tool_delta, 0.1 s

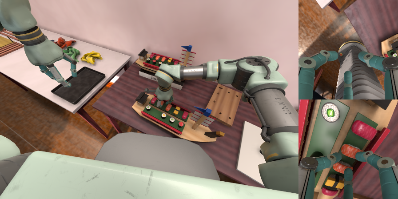R 84 545 373, 5 100 7, 57 -9 82, 33, tips 0 -24 146, 22 12 147, -21 12 147. L -331 304 322, 1 100 0, 52 0 85, 46, tips 0 31 146, 27 -16 147, -27 -16 147. Base. Camera 661, 0 81 59, 100 0 0

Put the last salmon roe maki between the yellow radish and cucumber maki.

R441527483500495539501t500499501i500500500m500500500 L500500500500500500501t500500500i500500500m500500500 B500500500
